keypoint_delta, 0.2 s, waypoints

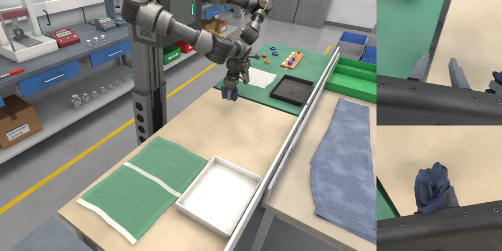R 260 753 1250, 1 100 0, -49 0 -87, 19. L 374 717 1384, 30 94 -16, -47 0 -88, 40. Base. Camera 1692, 2 61 79, 100 -3 0

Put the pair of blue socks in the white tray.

R501464501493499491502499507 L500500500500500500500500500 B500500500
